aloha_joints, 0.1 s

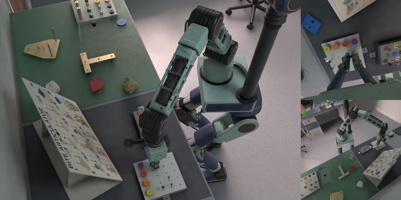R joints -55 31 5 85 -2 64 42, 320 462 55, 0 1 -100, 30 -95 -1, 9. Torso joints 239. Base. Camera 325 976 1138, 0 -60 -80, -100 1 -1
[-0.954, 0.537, 0.080, 1.482, -0.042, 1.119, 0.736, 0.07, 0.239, 0.000, 0.000, 0.000]

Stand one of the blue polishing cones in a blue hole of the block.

[-0.953, 0.527, 0.081, 1.470, -0.041, 1.140, 0.736, 0.05, 0.239, 0.000, 0.000, 0.000]
